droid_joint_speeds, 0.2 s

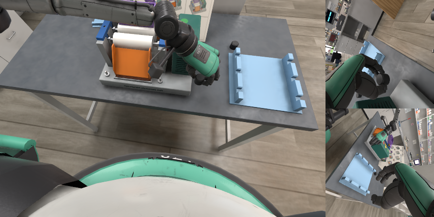R joints 147 114 -104 105 117 -98 -84, 332 -483 1123, 45 -4 -89, 16 99 4, 38, tips 15 21 124, 24 73 125, 6 73 125, -10 40 66, -21 39 60. L joints 96 33 -104 111 93 -37 -40, 403 -62 913, 28 -9 -95, 30 95 0, 24, tips 15 -26 124, 24 -65 126, 6 -64 125, -10 -41 57, -22 -41 51. Torso joints 268. Base. Head 9 60. Camera 106 10 1298, 41 8 -91, 15 -99 -2

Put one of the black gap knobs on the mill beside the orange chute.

[0.00, 0.01, 0.01, 0.00, 0.00, -0.01, 0.00, 0.61, 0.000, 0.000, 0.000, 0.000, 0.000, 0.000, 0.000, 0.000, 0.000, 0.000, 0.000, 0.000, 0.000, 0.000, 0.000, 0.16, 0.73, 0.24, 0.36, 0.57, -0.39, -0.69, 0.91, 0.000, 0.000, 0.000, 0.000, 0.000, 0.000, 0.000, 0.000, 0.000, 0.000, 0.000, 0.000, 0.000, 0.000, 0.000, 0.000, 0.000, 0.000, 0.00, 0.00, 0.00]
